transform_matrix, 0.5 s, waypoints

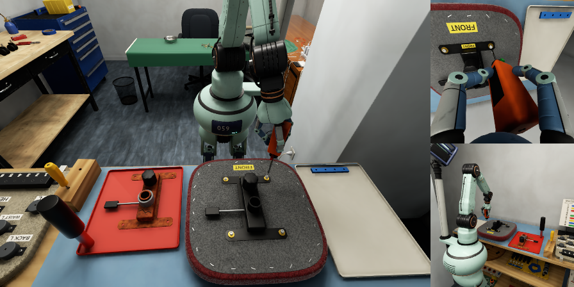R 407 124 254, 14 24 -96, 48 83 28, 40, tips 0 -25 145, 25 14 146, -26 15 146. Base. Camera 866 -80 679, -73 2 -68, 2 100 1
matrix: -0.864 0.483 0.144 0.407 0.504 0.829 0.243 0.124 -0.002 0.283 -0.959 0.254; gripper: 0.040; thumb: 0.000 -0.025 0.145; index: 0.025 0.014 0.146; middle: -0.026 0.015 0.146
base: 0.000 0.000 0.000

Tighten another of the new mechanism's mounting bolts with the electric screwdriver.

matrix: -0.864 0.483 0.145 0.405 0.504 0.829 0.244 0.122 -0.002 0.283 -0.959 0.238; gripper: 0.025; thumb: 0.000 -0.003 0.134; index: -0.010 0.000 0.126; middle: 0.007 -0.001 0.127
